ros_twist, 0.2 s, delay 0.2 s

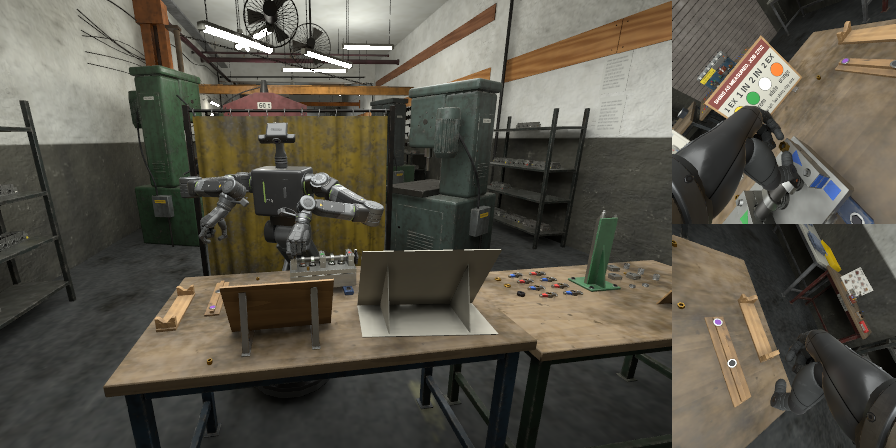R 532 -46 202, -5 -10 -99, 90 -43 0, 18, tips 17 24 107, 17 70 108, 6 43 74, -10 40 66, -22 39 60. L 459 259 138, 7 0 -100, -100 -6 -7, 10, tips 18 -29 106, 17 -65 108, 7 -43 73, -10 -40 64, -21 -39 58. Base. Camera 1533 757 590, -92 -28 -26, -29 96 -1

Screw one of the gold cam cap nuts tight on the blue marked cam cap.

right_twist: {linear: {x: 0.000, y: 0.000, z: 0.000}, angular: {x: 0.00, y: 0.00, z: 0.00}}
right_gripper: {position: 0.018}
right_thumb: {thumb_x: 0.000, thumb_y: 0.000, thumb_z: 0.000}
right_index: {index_x: 0.000, index_y: 0.000, index_z: 0.000}
right_middle: {middle_x: 0.000, middle_y: 0.000, middle_z: 0.000}
right_ring: {ring_x: 0.000, ring_y: 0.000, ring_z: 0.000}
right_little: {little_x: 0.000, little_y: 0.000, little_z: 0.000}
left_twist: {linear: {x: -0.001, y: 0.000, z: 0.002}, angular: {x: 0.02, y: 0.00, z: 0.01}}
left_gripper: {position: 0.009}
left_thumb: {thumb_x: 0.000, thumb_y: 0.000, thumb_z: 0.000}
left_index: {index_x: 0.000, index_y: 0.000, index_z: 0.000}
left_middle: {middle_x: 0.000, middle_y: 0.000, middle_z: 0.000}
left_ring: {ring_x: 0.000, ring_y: 0.000, ring_z: 0.000}
left_little: {little_x: 0.000, little_y: 0.000, little_z: 0.000}
cmd_vel: {linear: {x: 0.000, y: 0.000}, angular: {z: 0.00}}
